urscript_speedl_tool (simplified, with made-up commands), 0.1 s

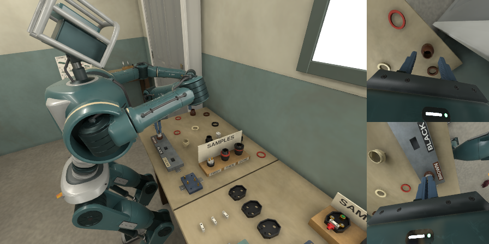R -170 518 766, 1 100 0, -97 1 -26, 4. L 21 532 1054, 1 100 0, 57 0 82, 56. Base. Camera 598, -4 53 85, 100 8 0

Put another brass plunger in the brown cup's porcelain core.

right: speedl(in_tool([-0.002, 0.010, 0.017, 0.00, 0.00, 0.00]), a=5)
right: rq_move(255)
left: speedl(in_tool([0.000, 0.000, 0.000, 0.00, 0.00, 0.00]), a=5)
left: rq_move(126)
set_base([0.000, 0.000, 0.00])
